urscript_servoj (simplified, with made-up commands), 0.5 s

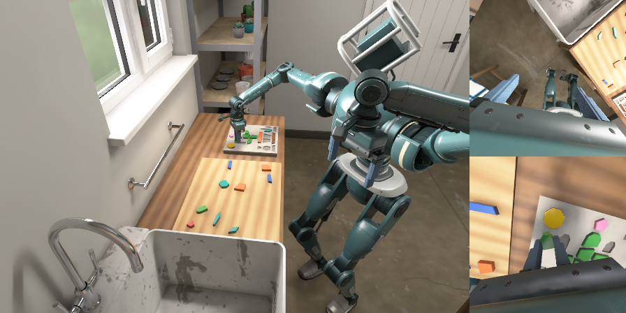R joints 93 98 -114 99 -94 69 9, 301 -550 77, -1 0 -100, -12 -99 0, 23. L joints 149 47 -119 101 -50 101 -132, 381 239 451, 0 0 -100, 0 -100 0, 110. Torso joints 400. Base. Camera 867 614 887, -35 -74 -58, -90 44 -3
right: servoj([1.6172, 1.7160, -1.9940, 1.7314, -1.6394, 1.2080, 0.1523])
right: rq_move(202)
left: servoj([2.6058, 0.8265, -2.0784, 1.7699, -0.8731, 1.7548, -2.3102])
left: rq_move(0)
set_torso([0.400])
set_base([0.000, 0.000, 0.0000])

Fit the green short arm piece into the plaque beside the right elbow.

right: servoj([1.6422, 1.8651, -1.9969, 1.5127, -1.5784, 1.2185, 0.1268])
right: rq_move(255)
